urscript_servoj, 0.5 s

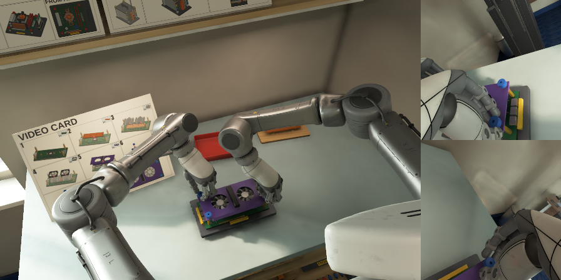R joints 86 30 -97 73 -68 101 22, 533 -89 903, -1 0 -100, -83 -56 1, 13, tips 16 36 134, 25 66 136, 6 66 136, -11 44 71. L joints 71 39 -66 82 117 -88 -91, 605 97 904, 0 -1 -100, 82 57 0, 14, tips 16 -36 134, 25 -67 136, 7 -66 135, -11 -43 72. Torso joints 731. Base. Camera 33 223 1734, 67 -19 -72, -31 -95 -3
servoj([1.4955, 0.5168, -1.6892, 1.2683, -1.1920, 1.7658, 0.3880]) # right
rq_move(222) # right
set_thumb([0.016, 0.036, 0.134]) # right
set_index([0.025, 0.066, 0.136]) # right
set_middle([0.006, 0.066, 0.136]) # right
set_ring([-0.011, 0.044, 0.071]) # right
servoj([1.2374, 0.6730, -1.1571, 1.4314, 2.0341, -1.5417, -1.5877]) # left
rq_move(220) # left
set_thumb([0.016, -0.036, 0.134]) # left
set_index([0.025, -0.067, 0.136]) # left
set_middle([0.007, -0.066, 0.135]) # left
set_ring([-0.011, -0.043, 0.072]) # left
set_torso([0.731])
set_base([0.000, 0.000, 0.0000])

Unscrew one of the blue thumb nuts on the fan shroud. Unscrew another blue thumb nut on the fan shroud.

servoj([1.4948, 0.5218, -1.6877, 1.2737, -1.1947, 1.7578, 0.3893]) # right
rq_move(255) # right
set_thumb([0.018, 0.053, 0.128]) # right
set_index([0.024, 0.055, 0.132]) # right
set_middle([0.006, 0.057, 0.131]) # right
set_ring([-0.011, 0.044, 0.066]) # right
servoj([1.2431, 0.6653, -1.1607, 1.4197, 2.0339, -1.5520, -1.5847]) # left
rq_move(255) # left
set_thumb([0.019, -0.062, 0.124]) # left
set_index([0.023, -0.053, 0.131]) # left
set_middle([0.006, -0.052, 0.130]) # left
set_ring([-0.011, -0.043, 0.066]) # left
set_base([0.000, 0.000, -0.0005])
